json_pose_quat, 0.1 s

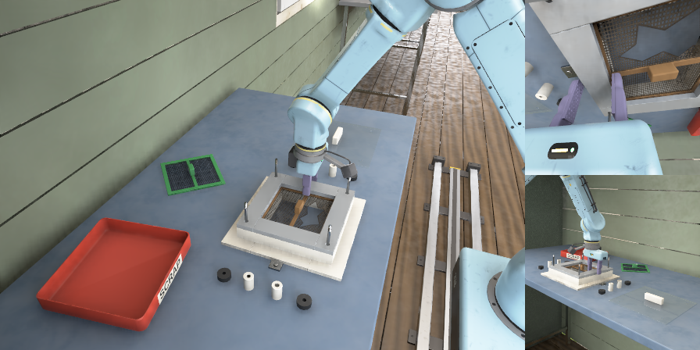R 511 -134 50, -1 0 -100, 0 100 0, 44. Base. Camera 337 546 585, 31 -75 -58, -92 -38 0
{"arm": {"position": [0.511, -0.134, 0.050], "rotation": [0.004, -0.001, -1.000, -0.002], "gripper": 0.044}, "base": [0.000, 0.000, 0.000]}

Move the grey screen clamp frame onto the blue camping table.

{"arm": {"position": [0.511, -0.138, 0.050], "gripper": 0.004}}
